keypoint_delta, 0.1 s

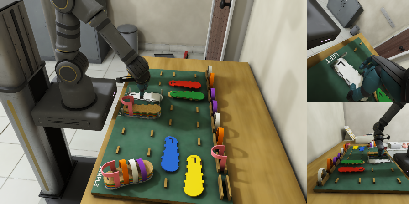R -36 607 851, 6 100 0, 14 -1 99, 30, tips 12 10 91, 13 69 92, 5 36 62. Base. Camera 650, 1 61 79, 100 -1 0

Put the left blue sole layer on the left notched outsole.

R524487449474501500502500502t500500500i500500500m500501499 B500500500
